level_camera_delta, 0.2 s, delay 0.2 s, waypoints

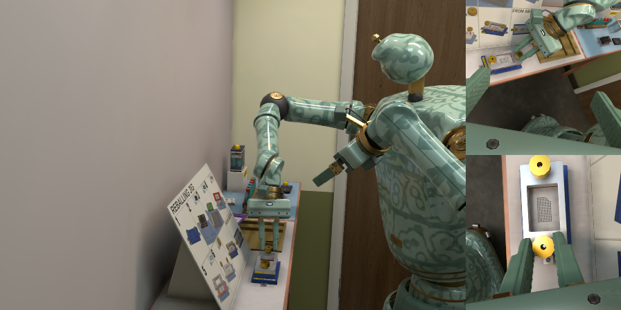R 102 538 1299, 0 90 -44, -100 0 0, 22. L 229 282 1136, -40 60 69, 65 -34 68, 110. Camera 1307, 0 22 98, 100 -2 0

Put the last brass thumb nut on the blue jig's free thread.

R500500500500500500510 L500500500
